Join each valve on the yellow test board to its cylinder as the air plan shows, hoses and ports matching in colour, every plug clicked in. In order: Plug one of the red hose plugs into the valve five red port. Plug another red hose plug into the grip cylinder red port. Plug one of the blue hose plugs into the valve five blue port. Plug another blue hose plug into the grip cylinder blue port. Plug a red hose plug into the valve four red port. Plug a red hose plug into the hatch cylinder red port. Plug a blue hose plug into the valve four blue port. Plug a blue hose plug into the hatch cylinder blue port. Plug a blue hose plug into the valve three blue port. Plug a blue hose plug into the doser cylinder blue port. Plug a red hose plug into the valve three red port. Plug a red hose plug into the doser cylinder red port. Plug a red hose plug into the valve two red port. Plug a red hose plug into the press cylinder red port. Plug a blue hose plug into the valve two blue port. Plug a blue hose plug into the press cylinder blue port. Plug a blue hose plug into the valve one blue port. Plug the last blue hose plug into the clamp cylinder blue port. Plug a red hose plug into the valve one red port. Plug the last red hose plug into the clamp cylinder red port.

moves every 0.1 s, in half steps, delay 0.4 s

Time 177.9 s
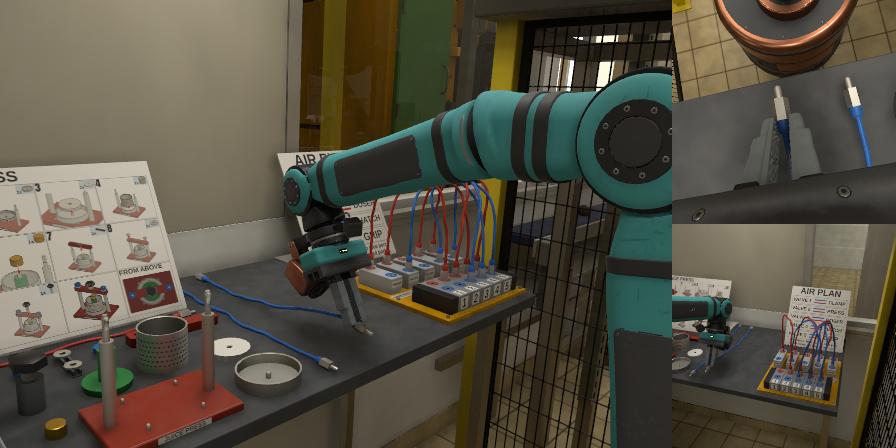C513 R514588459530590469428500431012

R557444542532500528500
R557444541532500528500
R557444541532500528500
R557446541532500528500
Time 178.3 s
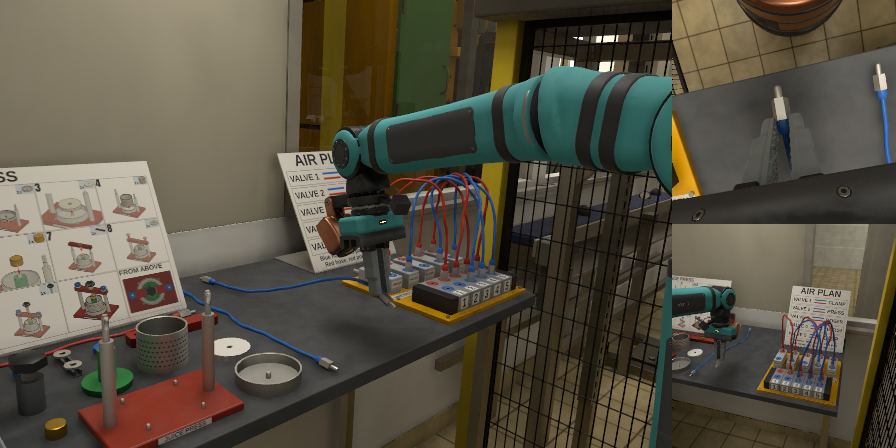C513 R524578467512598487428500431012

R559450543532500528500
R559462546533500529500
R559476549533500529500
R557494553530498529500
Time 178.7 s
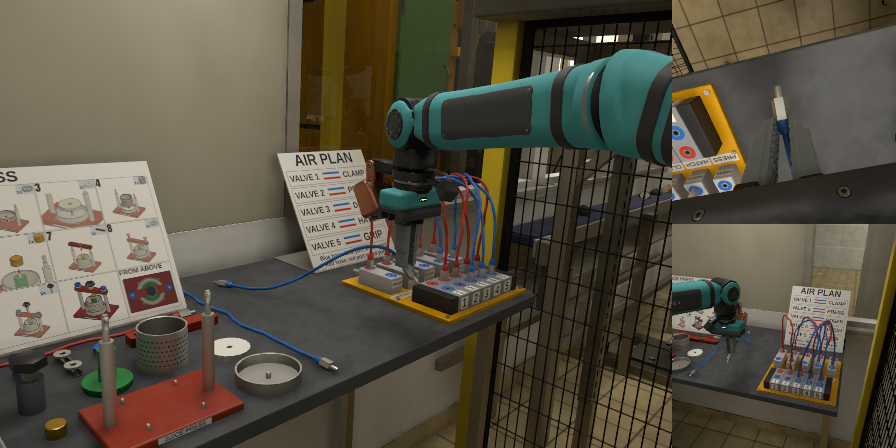C513 R534568476494600506428500430012

R559506557532500528500
R559516560531500528500
R559518560533500529500
R560520559531500531500
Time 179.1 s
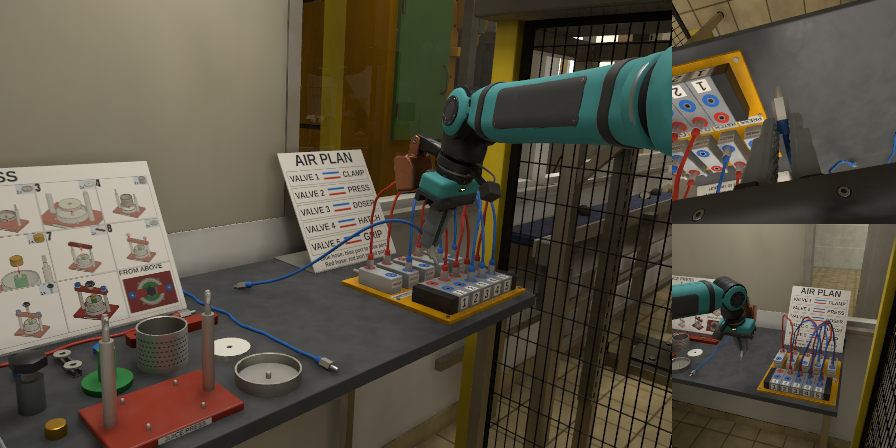C513 R545563485475594526428500430012

R560520559530500529500
R558522560531500528500
R554528562530502527500
R540536559524502521500
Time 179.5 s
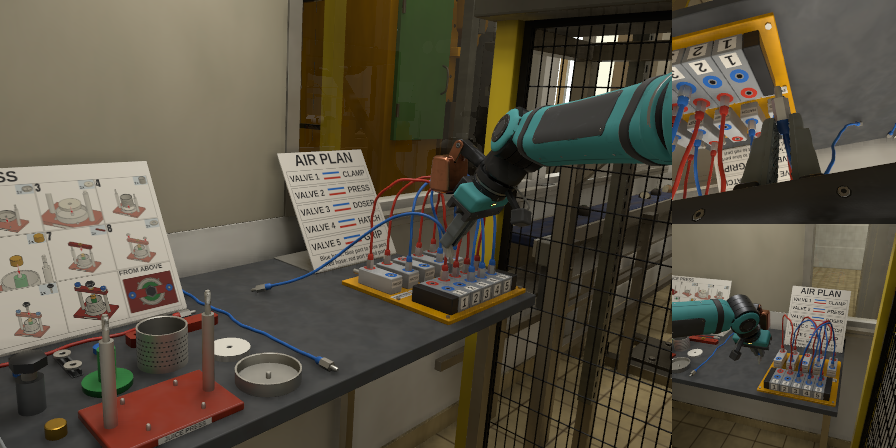C513 R556566496459580542429500430012

R523544556517502514500
R506546545510500507500
R498538534504500504500
R496522516
